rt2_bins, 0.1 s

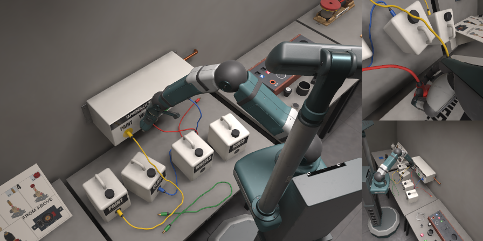R 521 420 273, 64 -20 -74, -33 79 -51, 4, tips 21 33 106, 18 60 110, 6 44 63. Base. Camera -395 564 1469, 58 -18 -79, -30 -95 0

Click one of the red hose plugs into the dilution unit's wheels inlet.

0 128 128 128 128 128 128 222 127 125 128 127 132 127 128 128 129 128 128 128
